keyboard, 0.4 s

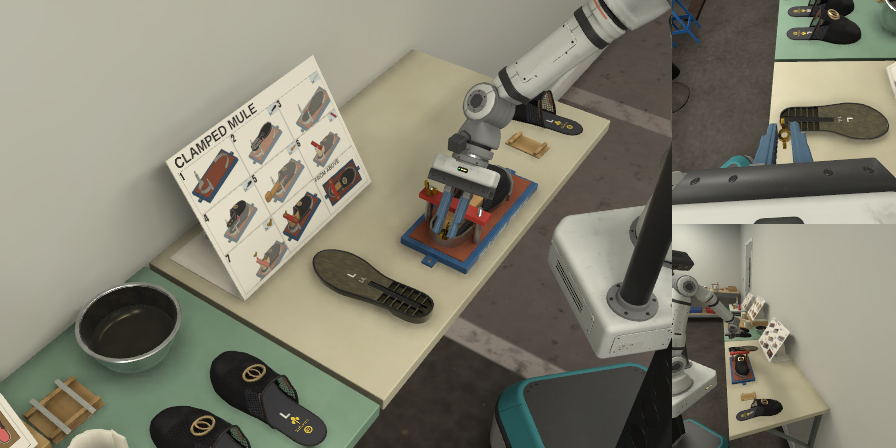R 188 993 1049, -32 75 -57, -87 0 50, 16. Base. Camera 1156, 0 68 73, 100 0 0

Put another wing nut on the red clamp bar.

> d55 f6 w77 q6 x16
